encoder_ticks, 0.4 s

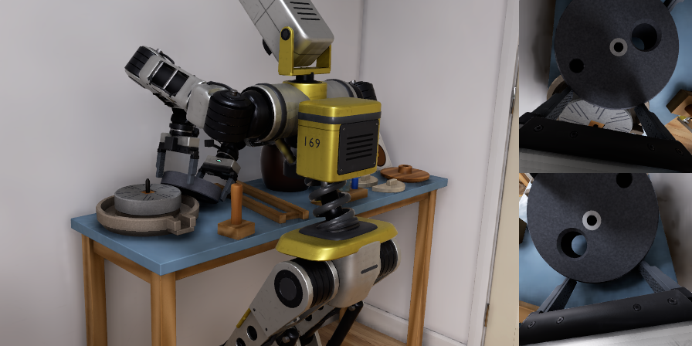R joints 66 33 -80 68 -65 66 -80, 506 -91 29, -13 66 -74, 98 19 0, 110. L joints 108 5 -125 76 -66 75 -18, 479 53 109, -4 20 -98, -98 -19 0, 110. Torso joints 336. Base. Camera -882 1024 527, 70 -67 -23, -69 -72 2
2794,2428,1140,2818,1303,2802,1141,110,3279,2100,626,2918,1298,2901,1843,110,336,0,0,2048

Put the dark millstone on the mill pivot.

2807,2428,1150,2842,1314,2801,1149,110,3279,2111,635,2933,1296,2877,1843,110,337,0,0,2048
